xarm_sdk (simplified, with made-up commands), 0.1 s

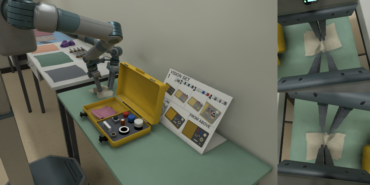R 505 36 19, 21 -2 -98, -9 -100 0, 3. L 584 27 29, -24 2 -97, 9 100 0, 24. Base. Camera -88 -1262 743, 52 72 -47, 81 -58 1
right.set_servo_cartesian([504.8, 36.2, 19.5, 179.8, -12.0, -5.2])
right.set_gripper_position(23)
left.set_servo_cartesian([583.9, 27.1, 28.7, -180.0, -13.8, 174.8])
left.set_gripper_position(158)
base.move(0.0, 0.0, 0.0)

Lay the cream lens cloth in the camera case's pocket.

right.set_servo_cartesian([502.8, 34.6, 29.1, 179.9, -12.1, -5.2])
right.set_gripper_position(41)
left.set_servo_cartesian([605.5, 30.9, 48.2, -180.0, -11.5, 174.8])
base.move(0.0, 0.2, 0.0)
